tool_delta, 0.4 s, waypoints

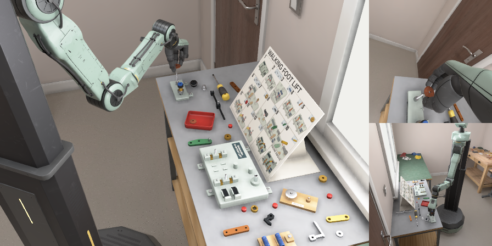R -77 846 1388, 1 100 3, 36 -3 93, 29, tips 20 32 148, 31 79 150, 8 81 150, -13 50 71. Base. Camera 965, -3 65 76, 100 5 0

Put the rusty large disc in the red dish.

R458454478501501476485t500505499i499497499m500498499r500500500 B500500500
